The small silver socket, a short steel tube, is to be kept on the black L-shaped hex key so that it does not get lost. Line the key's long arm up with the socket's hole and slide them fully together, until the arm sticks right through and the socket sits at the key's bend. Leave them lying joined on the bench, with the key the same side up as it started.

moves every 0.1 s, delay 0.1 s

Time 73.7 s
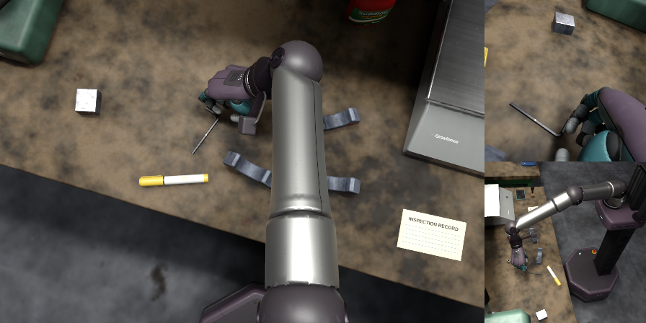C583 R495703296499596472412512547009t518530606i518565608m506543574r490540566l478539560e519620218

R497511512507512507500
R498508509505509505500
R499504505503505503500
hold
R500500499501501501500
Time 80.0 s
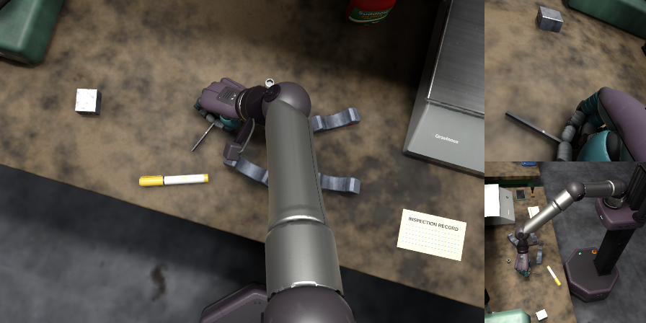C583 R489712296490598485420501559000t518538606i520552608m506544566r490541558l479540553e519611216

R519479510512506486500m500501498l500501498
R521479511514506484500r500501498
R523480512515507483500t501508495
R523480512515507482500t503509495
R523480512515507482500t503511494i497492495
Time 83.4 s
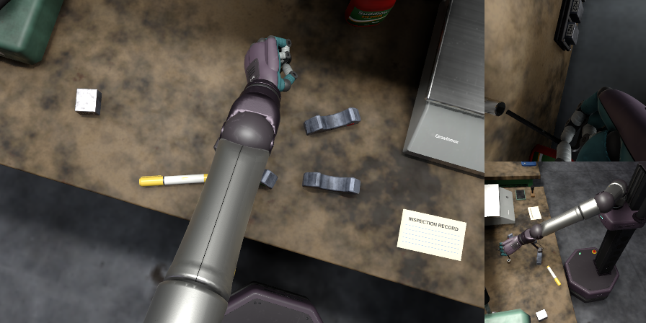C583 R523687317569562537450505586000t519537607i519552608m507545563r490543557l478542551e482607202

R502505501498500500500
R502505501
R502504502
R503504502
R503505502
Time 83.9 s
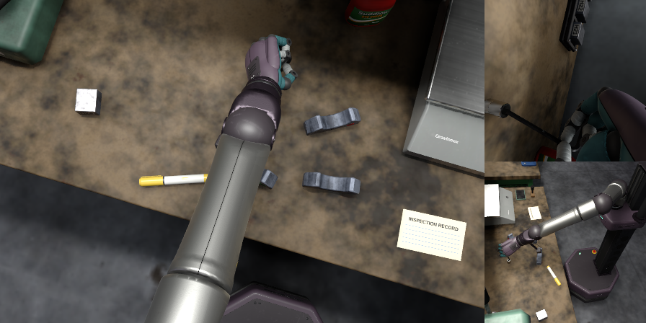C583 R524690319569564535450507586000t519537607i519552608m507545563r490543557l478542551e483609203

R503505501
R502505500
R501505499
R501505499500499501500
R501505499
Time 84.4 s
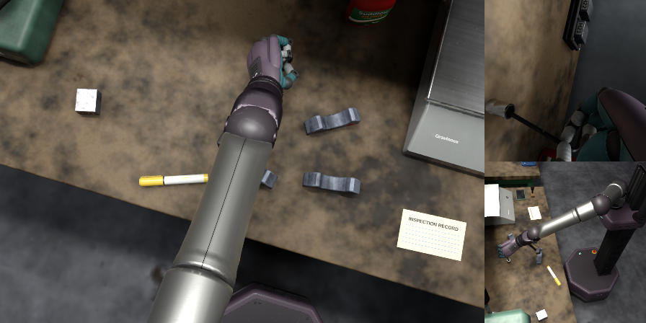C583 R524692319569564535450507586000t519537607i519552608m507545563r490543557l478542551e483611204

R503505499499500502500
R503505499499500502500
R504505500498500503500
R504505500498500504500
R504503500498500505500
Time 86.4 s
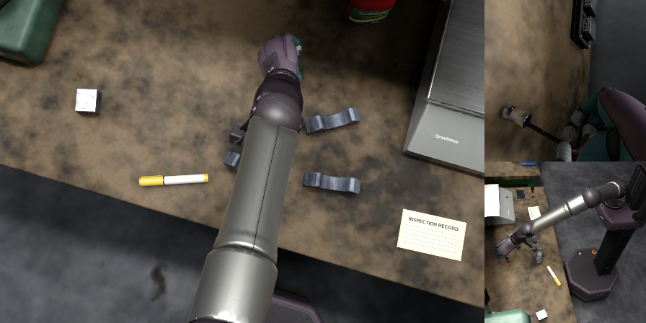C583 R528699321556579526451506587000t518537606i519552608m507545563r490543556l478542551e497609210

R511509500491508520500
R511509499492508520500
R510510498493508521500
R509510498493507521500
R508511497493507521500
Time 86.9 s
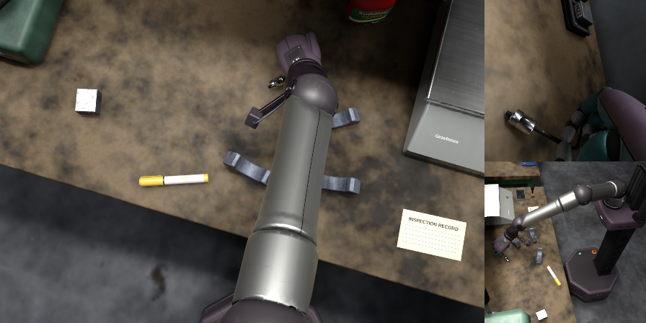C583 R531705320530595509460504592000t518537606i519552608m507545563r490543556l478542551e512613215

R506511496493506521500
R503512496494506521500
R500512495494505521500
R495511495495504520500
R489510494495503519500
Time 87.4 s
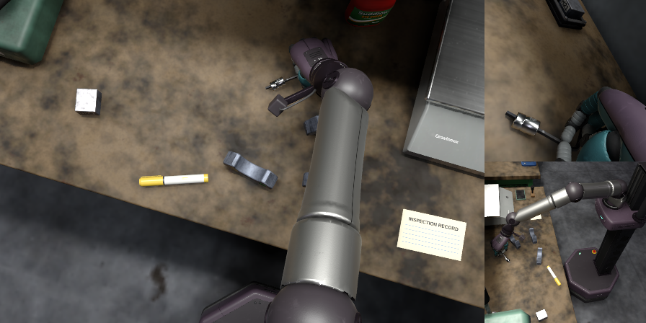C583 R532710319504600499467502594000t518537606i519552608m507545563r490543556l478542551e522618218

R484509494496501516500
R481507494497501513500
R483505494498500509500
R488502495499500506500
hold
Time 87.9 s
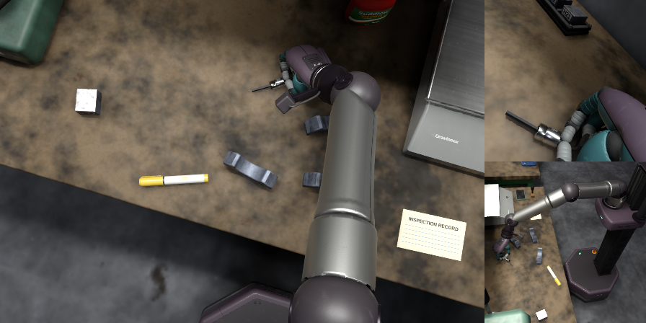C583 R524714317481598493469501595000t518537606i519552608m507545563r490543556l478542551e528622219

R498500498
hold
hold
Rt499509495i502491494
hold
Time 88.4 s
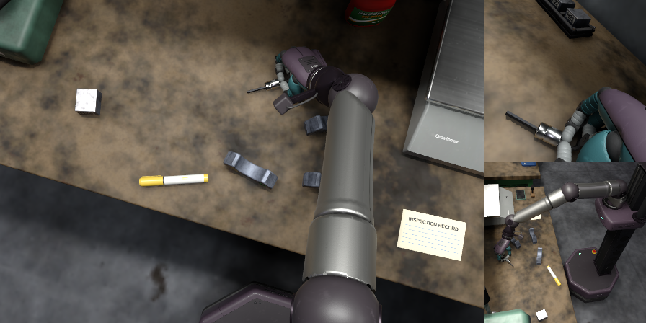C583 R523714316479597493469500595000t518537606i519552608m507545563r490543556l478542551e528622219

hold
hold
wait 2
R500496499
R499492498
R494488495500497500500
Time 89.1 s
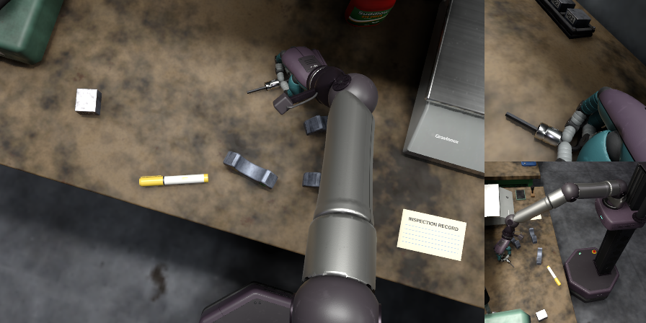C583 R522714316479597493469500595000t518538606i519552609m507545563r490543556l478542551e528622219

R487486491500493500500
R475488485500488500500e488488497
R464491479500485501500
R454493475500483501500
R450495472500483500500
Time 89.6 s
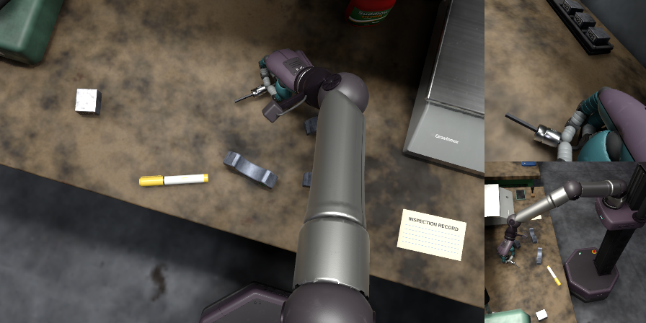C583 R511709310480597489454500589000t517538606i519552609m507545563r490543556l478542551e523615217

R449496472500483500500
R454497474500483500500
R463498479500483501500
R475498485500483500500
R486501491500484500500
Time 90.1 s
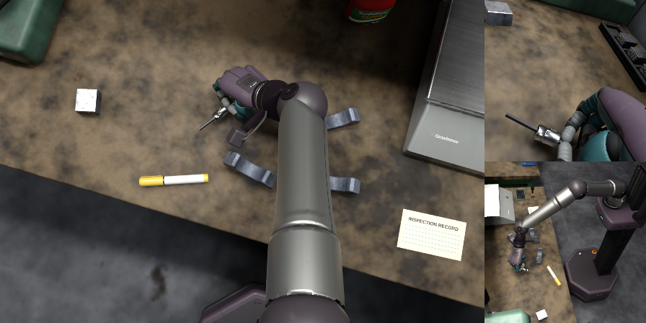C583 R494709301483597486435500576000t517538606i519552609m507545563r490543556l478542551e518611216

R494504496500487500500
R499509498
R501512499
R501511498500499501500
R501509498
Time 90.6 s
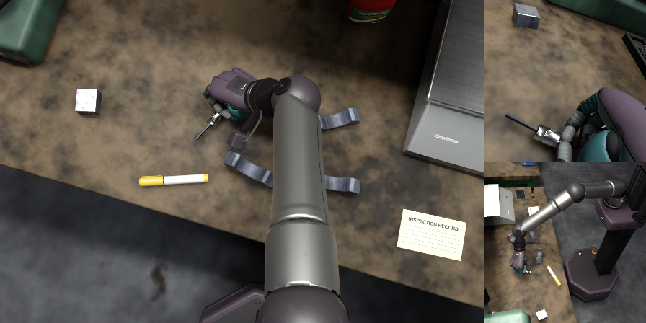C583 R492712300485598483425500567000t517538606i519552609m507545563r490543556l478542551e518616217

R500505499
R500502499500500500500
hold
hold
Rt500506496i502493495
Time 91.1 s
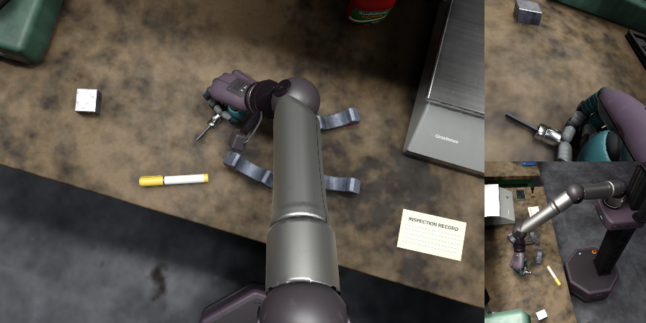C583 R492714300485597483425500566000t517538606i519552609m507545563r490543556l478542551e519618218

Rt500502499i501497499
R501500499t500499500i499501500
Rt500497500i497503500
Rt500495500i498505500
Rt500495500i499508499m500499505r500498504l500499503
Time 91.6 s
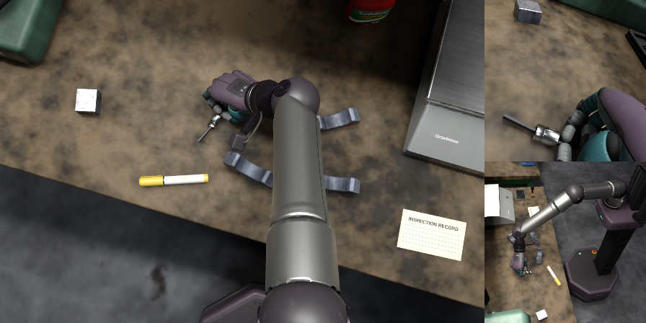C583 R492714300485597483425500566000t517536606i519554609m507545563r490543556l478542551e519618218

Rt500499500i499506499m500500505r500499504
Rm500498508r500499505l501498506
Rm500500503l501499503
Rt500501500i500499500m500500502
Ri500499500m500500502r500500502l500500502
Rm500499503l500500503
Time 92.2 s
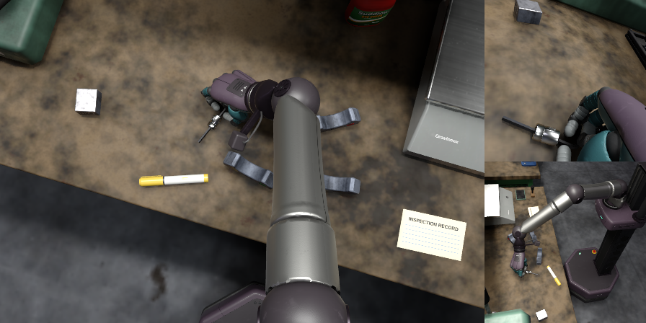C583 R492714300485597483425500566003t517534606i518560608m507544570r490542562l479540556e519618218

Rm500500503r500500502l500500502
R501495499l500500502
R503490500r500499501
R511489504
R519492507r500499501
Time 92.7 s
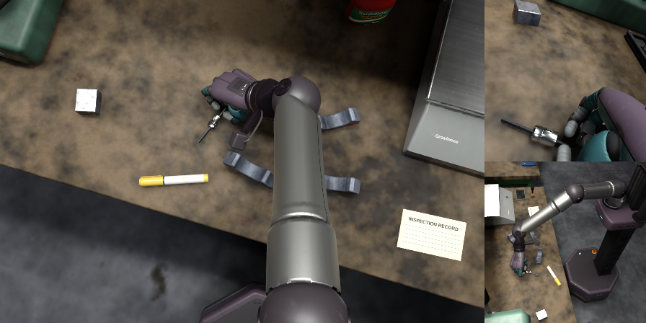C583 R493712300485597483425500566002t517534606i518560608m507544574r490541565l478539559e519617218

R522499509r500499501
R519505508
R510507502
R501507496
R495504492e492497498
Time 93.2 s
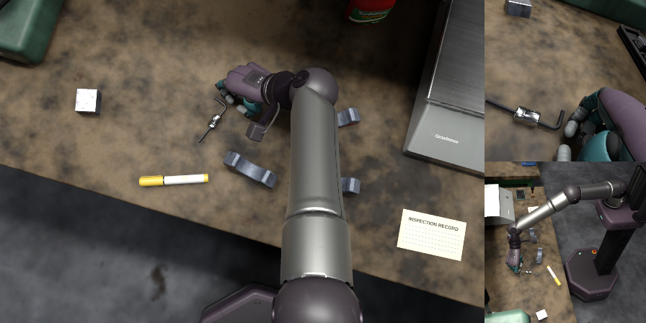C583 R499714303485597483425500566002t517534606i518560608m507544574r490540566l478539560e523622219

R491501489e492492498
R490499489e491491498
R490499489
R492499490
R494499492
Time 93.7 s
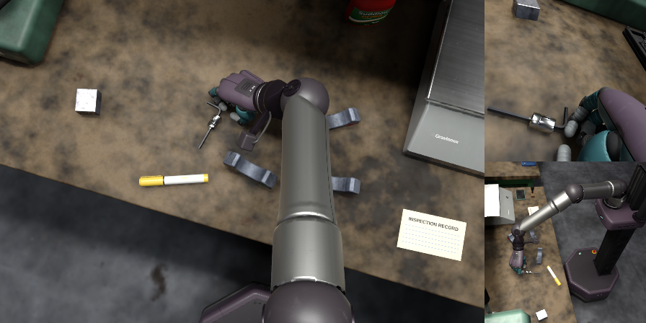C583 R495714300485597483425500566002t517534606i518560608m507544574r490540566l478539560e520618218

R496499494
hold
hold
hold
hold
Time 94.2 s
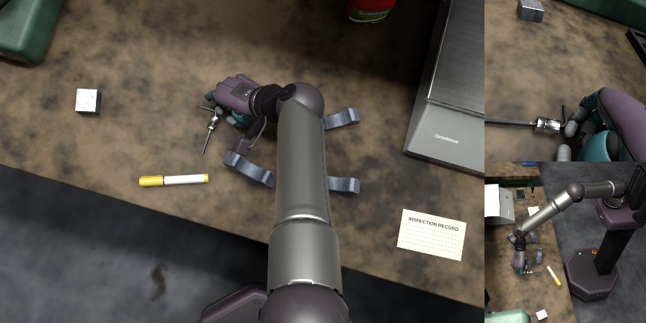C583 R493714298485597483425500566002t517534606i518560608m507544574r490540566l478539560e519616217

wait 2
R501499500500499500500
R502499503500496500500
R503499507500491500500
R501499510500485500500
R498500511500481500500
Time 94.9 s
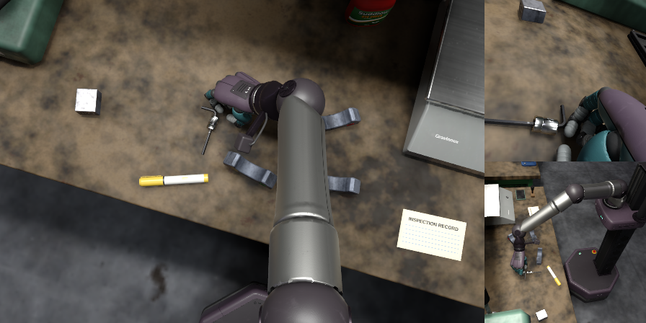C583 R494714299486597482422500563002t517534606i518560608m507544574r490540566l478539560e519619218

R495500508500481500500
R494500506500483500500
R494499501500486500500
R496500497501490500500
R498499495
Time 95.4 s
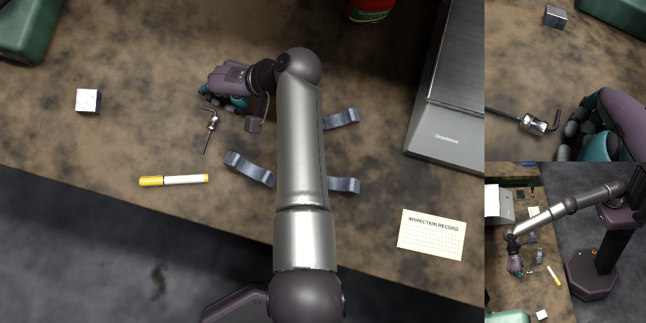C583 R492715303492597479408501540002t517534606i518560608m507544574r490540566l478539560e524648220

hold
hold
hold
hold
hold
R499499498500504501500
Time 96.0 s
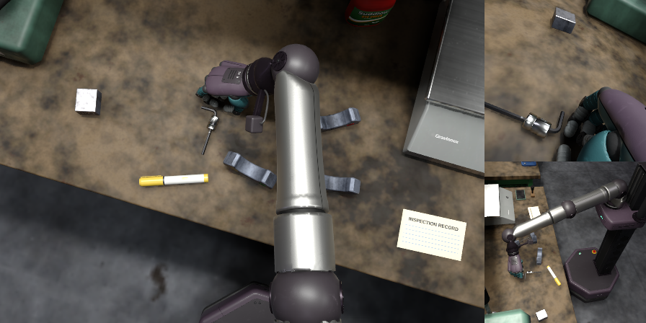C583 R491715303492598479407500537002t517534606i518560608m507544574r490540566l478539560e524649220

R496499497500508501500
R495498495
R496498492
R499499491500499500500
R500499490500497500500
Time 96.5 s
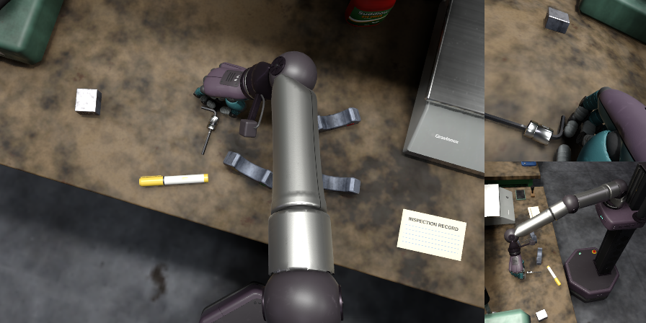C583 R490715302490597480410500544002t517534606i518560608m507544574r490540566l478539560e521636220

R500499490500496500500
R500498491500496500500
R500499492500497500500
hold
R500499497500499500500
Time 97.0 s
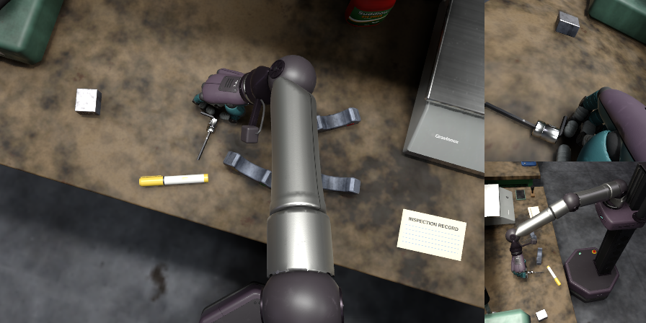C583 R490715299491597479408500539002t517534606i518560608m507544574r490540566l478539560e520632220

hold
hold
R501499498
hold
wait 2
Re504503501
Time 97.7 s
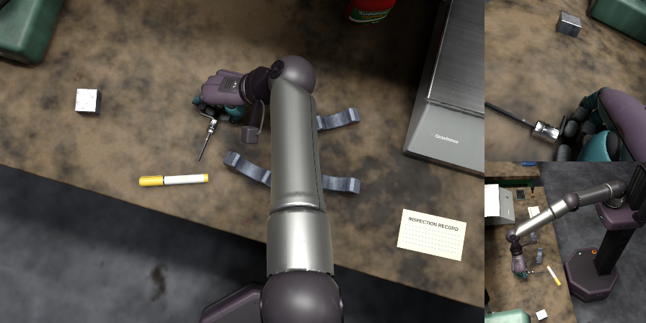C583 R490715299491597479408500538002t517534606i518560608m507544574r490540566l478539560e520632220

Re510502501
Re515502501
Re515502501
Re517504501
Re516504500
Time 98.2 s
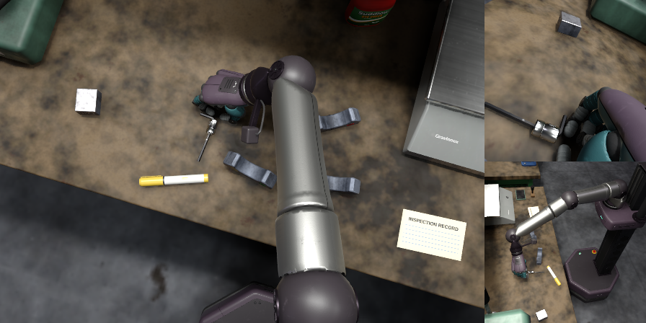C583 R490715299491597479408500538002t517534606i518560608m507544574r490540566l478539560e524632220

Re517506500
Re513507501
Re514508500
Rt500496500i499504500e512508500
R501496499t499485501i498515500
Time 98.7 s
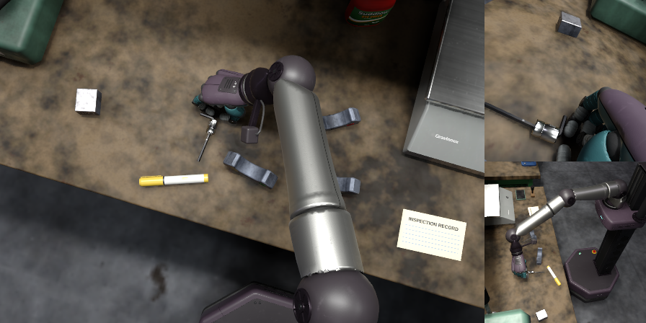C583 R489715299491597479408500538003t517534606i518561608m507544574r490540566l478539560e532634220

R502493500t499486501
R502488500502500500500t499490501
R503483499505501501500t500496499e515480497
R504479496509501501500t500498499
R506475494513502502500
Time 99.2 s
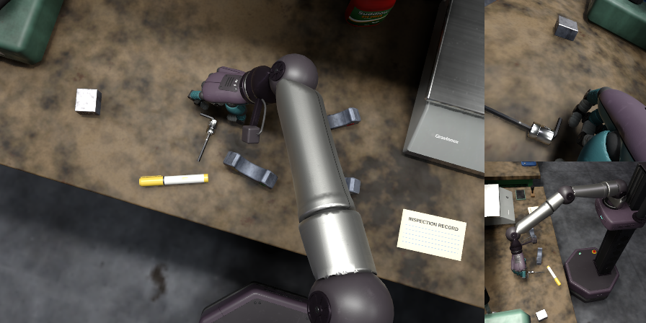C583 R490711299491598482408498539025t517519607i516575608m507544574r490540566l478539560e534631220

R507475491518502502500
R507476489521502502500
R507478487523502502500
R507479487523502503500
R507479487524503503500
